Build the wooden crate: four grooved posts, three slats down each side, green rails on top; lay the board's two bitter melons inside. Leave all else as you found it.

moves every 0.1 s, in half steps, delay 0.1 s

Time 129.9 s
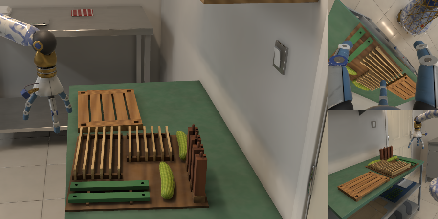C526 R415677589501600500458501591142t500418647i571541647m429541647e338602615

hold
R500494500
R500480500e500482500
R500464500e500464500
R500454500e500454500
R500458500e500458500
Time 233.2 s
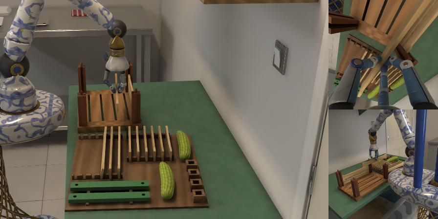C526 R461693696500600499599500512002t500487645i505505643m495505643e395586685

R527468599
R527468601
R526470596501498498500
R527472595
R523474587502498501500
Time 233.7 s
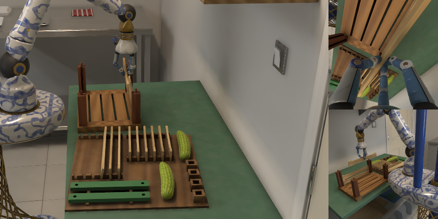C526 R468685723500600499599500514002t500487645i505506643m495505643e399591696

R519478573502498501500
R515486557
R513494546501498498500
R509512530
R505524516
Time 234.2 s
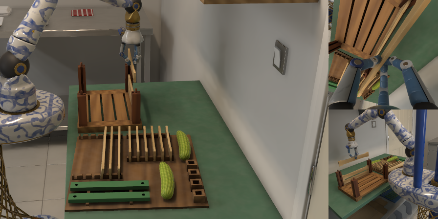C526 R472682737500600499599500516002t500487645i505506643m495505643e403595702

R502518507
R499506502
hold
hold
hold
hold
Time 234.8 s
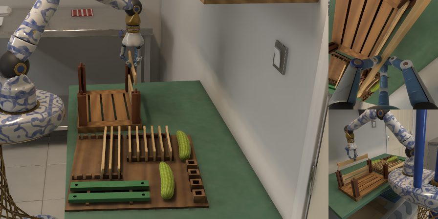C526 R473685738500600500599500516002t500487645i505506643m495505643e404597703

hold
R499510497502498501500
R499522496
R499526497501500503500
R498522499
R498518499
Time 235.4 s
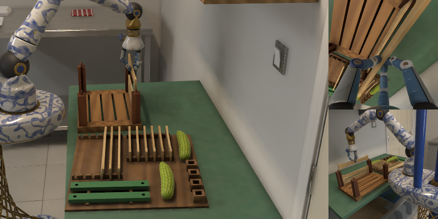C526 R472690738499600501599501516002t500487645i505506643m495505643e406598704

R500514500
R500512500
R500512500
R500514500
R500516500
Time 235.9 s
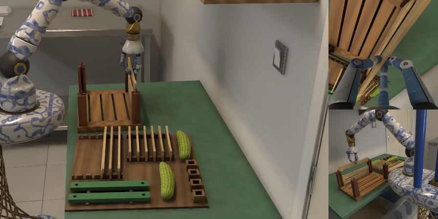C526 R472694738499600501599501516002t500487645i505505643m495505643e407599704

R500512500
hold
hold
hold
R500514500
R500528500
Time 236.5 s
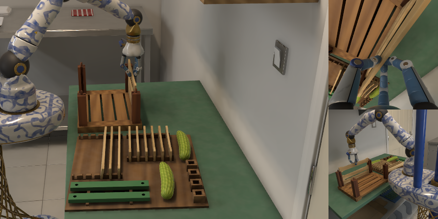C526 R472696738499600501599501516002t500487645i505506643m495505643e408599705

R500532500
R500526500
R500520500
R500514500
hold
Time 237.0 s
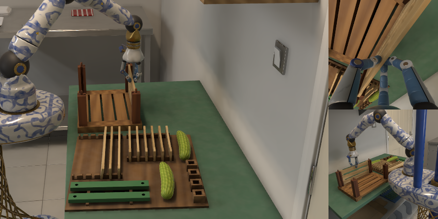C526 R472703738499600501599501516002t500487645i505506643m495505643e409602706

hold
hold
Rt500518490i483488486m517488486
Rt500506497i494496496m506496496
Rt500499500i501500500m499500500
Rt500499500i501500500m499500500
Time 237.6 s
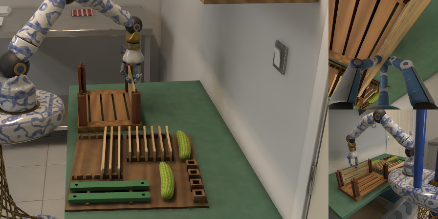C526 R472703738499600501599501516004t500487646i505506644m494506644e409602706

Rt500499500i501501500m499501500
Rt500498500i501501500m499501500
Rt500495499i506503500m495502500
Rt500494500i508503501m493502501
Rt500496501i508502502m492502502
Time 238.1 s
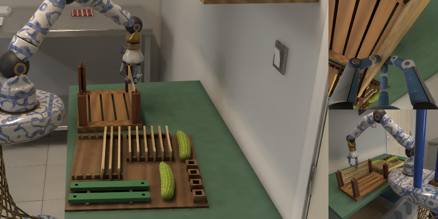C526 R472703738499600501599501516013t500482646i510508644m490508644e410602706

Ri506501502m494502502
R500498500m496502502
R500480500i503501501
R501460498
R498444493m499500500
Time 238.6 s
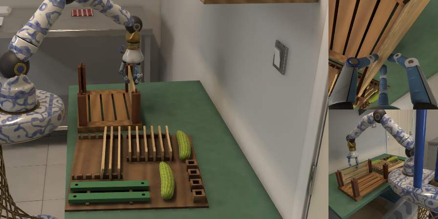C526 R472701738499600501599501516025t500479647i517510646m483511647e408600705

R498440487
R495452469
R490470451
R488490439500502500500
R484506432
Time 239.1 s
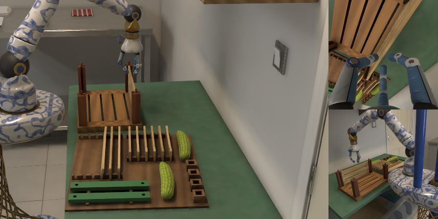C526 R471690732500600501599500516026t500479647i518511647m482510647e404595700

R484516419498502499500
R482518406498502499500
R480520399499504502500
R478522398
R480522397
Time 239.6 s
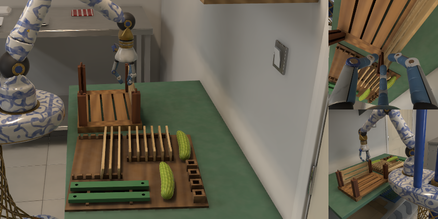C526 R466694706500600501599500514026t500479647i518511647m482510647e399588688

R478522397498504499500
R478522397
R478522398
R480522397499502502500
R480522397500504500500
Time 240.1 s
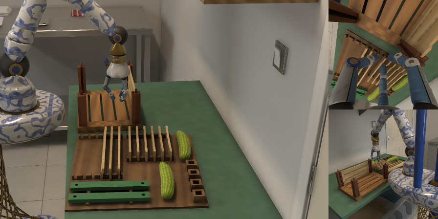C526 R460700679500600501599500512026t500479647i518511647m482510647e398586679

R478522397498504499500
R478522397e511504478
R480522399497502501500
R478522403499504502500
R482520412
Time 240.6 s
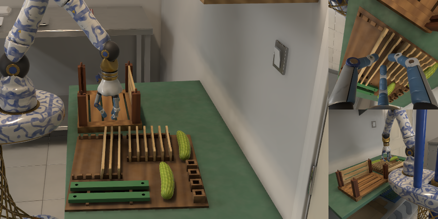C526 R455706654500600500600500509026t500479647i518511647m482510647e400587673

R484518424498502499500
R488518439
R490520453498502499500
R493528468
R497532484
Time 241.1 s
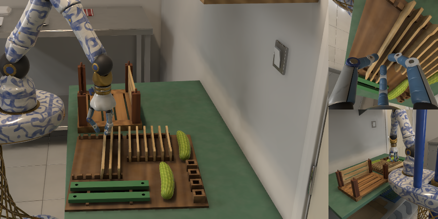C526 R450712634500600500600500507026t500479647i518511647m482510647e406590665

R499520496
hold
R500500500
hold
hold
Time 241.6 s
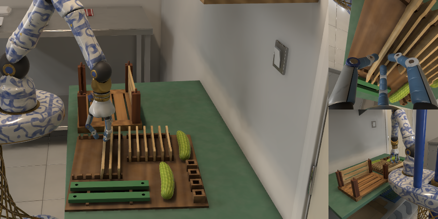C526 R450716633500600500600500507026t500479647i518511647m482510647e408591664

hold
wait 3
R504516501
R508534501501500498500
R508542501
R504540499501498498500
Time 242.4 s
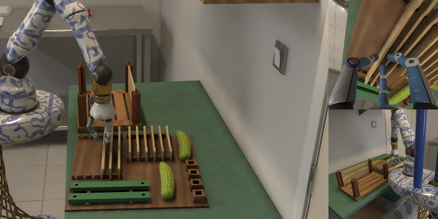C526 R452720633500600500600500507026t500479647i518511647m482510647e412594662

R502536501
R499530502
R496522501
R494516500
R496508499
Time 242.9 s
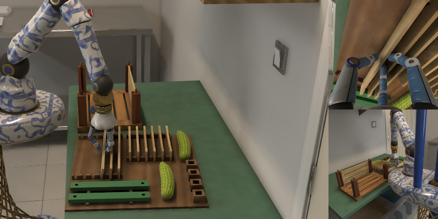C526 R452728633501600500600499508026t500479647i518511647m482510647e416598660

hold
hold
hold
hold
Rt500506500i495497500m505497500
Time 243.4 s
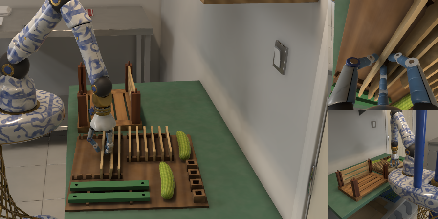C526 R451729633501600500600499508026t500479647i518511647m482510647e417598659

Rt500511500i491494500m509495500
Rt500506497i492495496m508495496
Rt500502500i499499500m501499500
Ri501500500m503498500
Rt500511496i490494496m509494496
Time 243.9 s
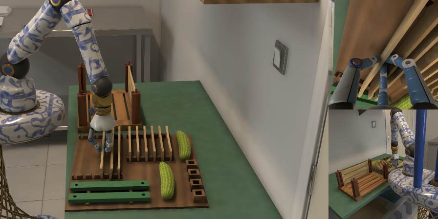C526 R451729633501600500600499508012t500485647i512507646m489507646e417598659

Rt500520489i477486485m522487485
Rt500526484i472483477m527483477
R500498500t500524485i479485482m521484482
R500496500i478485482m521485482
R500482500t500523486i479485482
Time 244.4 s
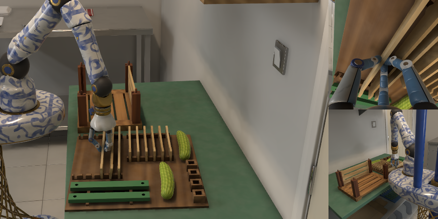C526 R451729633501600500600499508002t500488646i505506644m495506644e416598660

R500464500
R499440502
R498418508t500522487i479485483m520485483
R494406519
R488404536
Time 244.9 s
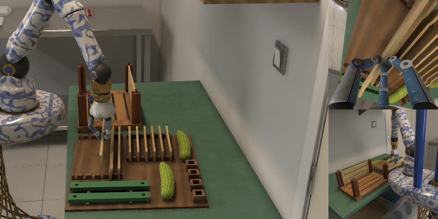C526 R451712635502600500600498508002t500487646i505506644m495506644e404589665

R482412555499498502500i480486483m520486483
R474424574
R468440586499498502500
R465458596
R466470600501498503500
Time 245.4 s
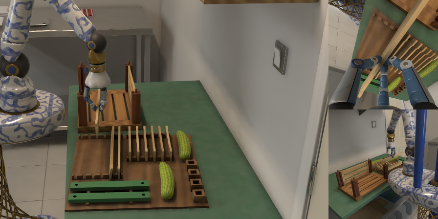C526 R444694655502600499600498509002t500488646i505506644m495506644e381581670

R465478604501496503500
R465480604
R462482606501498503500
R462482606501496503500
R464482606
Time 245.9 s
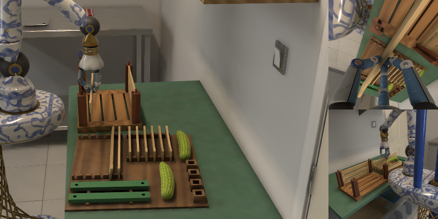C526 R434688682501600499599499512002t500488646i505506644m495506644e369579670

R462482606502498501500
R463482604502498501500
R464482606
R464482606502496501500
R464484600
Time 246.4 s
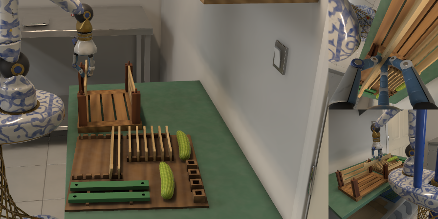C526 R425683710501600499599499514002t500488646i505506644m495506644e366579672

R468486588503498503500
R474490574503498503500
R481496559
R485508541
R490522524
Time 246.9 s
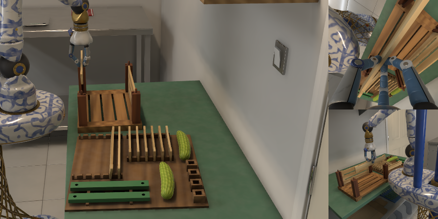C526 R419681727500600500599500515002t500488646i505506644m495506644e369579676

R496524511
hold
R499502502
hold
hold
hold
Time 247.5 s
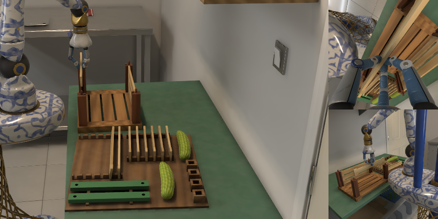C526 R418685730500600500599500515002t500488646i505506644m495506644e372580679

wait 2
R498510499501498503500
R497522501503498505500
R499526502
R500524500
R498520499
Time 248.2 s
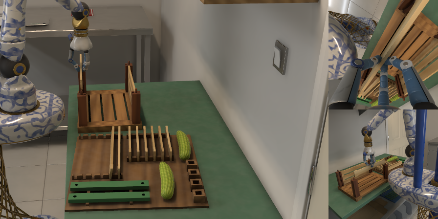C526 R418689730498600501599502516002t500488646i505506644m495506644e375580681

R500514500
R500512500
R501512498
R500516500
R500516500
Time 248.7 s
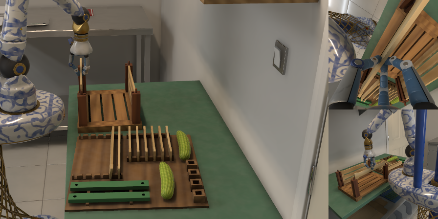C526 R418694730498600501599502516002t500488646i505506644m495506644e377581682

R500510500
hold
hold
hold
R500518500
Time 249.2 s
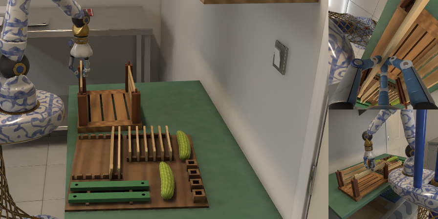C526 R418695730498600501599502516002t500488646i505506644m495506644e378581683

R500536500
R500554500
R500564500
R500570500
R500570500
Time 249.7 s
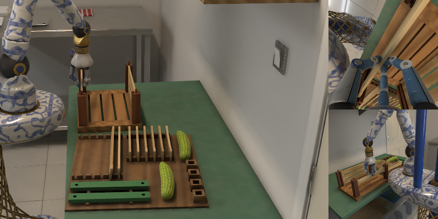C526 R418708730497600501599502516002t500488646i505506644m495506644e384583688

R498566499
R498558499
R500542500
R500530500
R500520500
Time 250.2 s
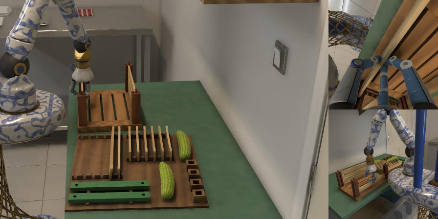C526 R418724730498600501599502516002t500488646i505506644m495506644e396590699

R500514500
R500508500m520486484
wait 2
Rt500511495i489492493m511492493
Rt500499500i499500500m501500500
Ri501500500m499500500
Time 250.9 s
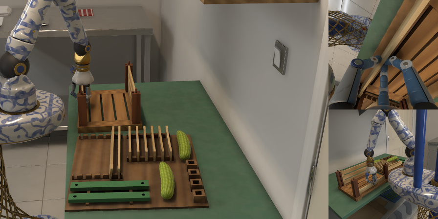C526 R418726730498600501599502516004t500487647i506506644m494506644e397591700

Rt500499500i501501500m499501500
Rt500499499i501500499m499500499
Rt500498499i502501499m498501499
Rt500494500i508503501m493503501
Rt500494500i511503502m490503502
Rt500496500i509502502
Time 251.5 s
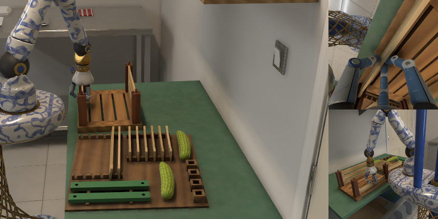C526 R418726730498600501599502516015t500481646i511509645m489509645e397592700

Rt500499500
R501488498
R500468500
R501446498
R501426496
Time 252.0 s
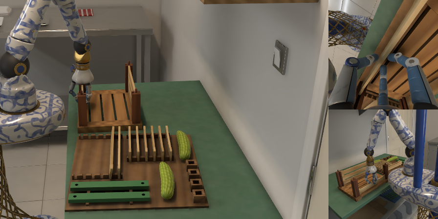C526 R418722730498600501599502516025t500479646i518510646m483510646e393588696

R507412485
R514404471
R521410452500502500500
R529424434
R537442417497504501500
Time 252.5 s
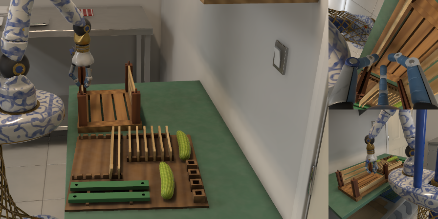C526 R421699722499600502599501516025t500479646i518510646m482510646e377581680

R540462408
R542478402
R543488398498502499500
R545492397496504499500
R545492397496504499500
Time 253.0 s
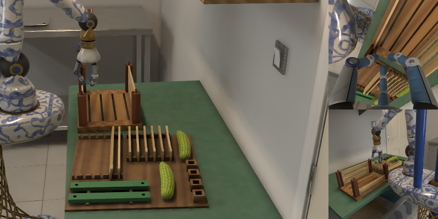C526 R432691697499600502599501513025t500479646i518510646m482510646e372580673

R544492394
R543494396498502499500
R543494396498504499500
R543494396
R543496396496504499500
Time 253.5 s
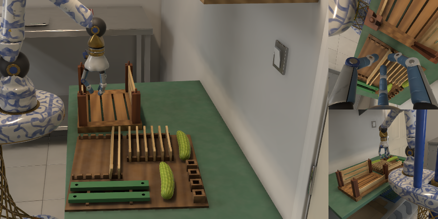C526 R443689670499600502599501511025t500479646i518510646m482510646e378580671

R543502396
R543514398
R541530404499502497500e568520492
R535550415499504497500
R531574430
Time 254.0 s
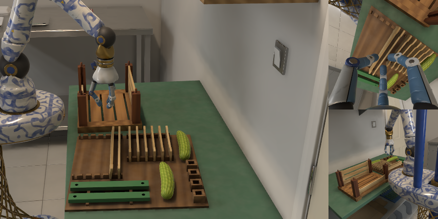C526 R454692644500600501600500508025t500479646i518510646m482510646e395585668

R521586448
R512584470
R505574485
R502558494
R499538497
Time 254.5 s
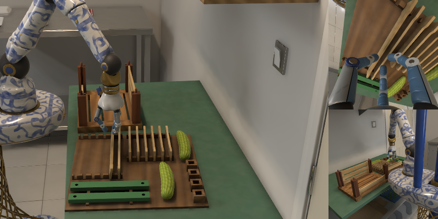C526 R458713634499600501600501508025t500479646i518510646m482510646e411593664

R498516499
hold
R500500500
hold
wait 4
R503518499
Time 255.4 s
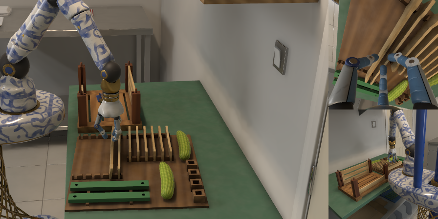C526 R458716634500600500600500508025t500479646i518510646m482510646e412594663

R507534498499502497500
R507542498
R504538499
R500534500
R498530499
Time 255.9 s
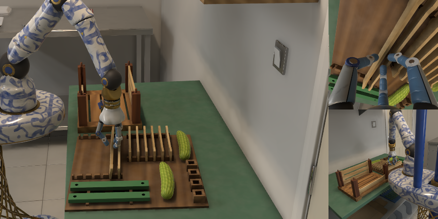C526 R460725634501600500600499507025t500479646i518510646m482510646e418599661

R496522499
R496514501
R496508501
hold
hold
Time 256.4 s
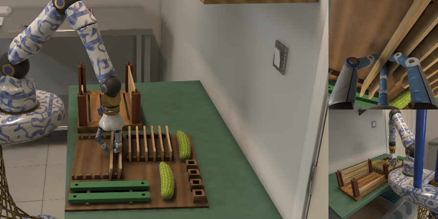C526 R459730634501600499600499507025t500479646i518510646m482510646e420601660

hold
Rt500505500i496498500m504498500
Rt500510500i491495500m509495500
Rt500503499i496498499m504498499
Rt500510495i486492492m514492492
